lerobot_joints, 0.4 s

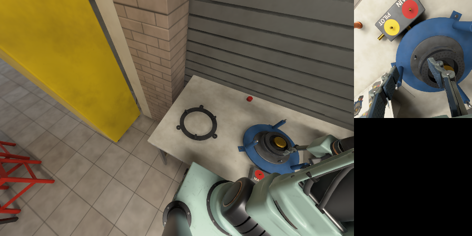R joints 13 16 -27 131 18 29 -30, 339 -227 160, 11 -5 -99, 42 91 0, 68. Torso joints 390. Base. Camera -21 168 711, 45 25 -86, 49 -87 0
{"j1.pos": 13.4, "j2.pos": 15.9, "j3.pos": -26.5, "j4.pos": 130.8, "j5.pos": 18.3, "j6.pos": 29.4, "j7.pos": -29.5, "grip.pos": 49, "t1.pos": 390.2, "forward.pos": 0.0, "left.pos": 0.0, "turn_left.pos": 0.0}

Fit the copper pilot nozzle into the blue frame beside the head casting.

{"j1.pos": 26.1, "j2.pos": 13.6, "j3.pos": -28.9, "j4.pos": 133.9, "j5.pos": 15.6, "j6.pos": 32.8, "j7.pos": -48.0, "grip.pos": 49, "t1.pos": 390.2, "forward.pos": -0.1, "left.pos": 0.0, "turn_left.pos": 0.0}
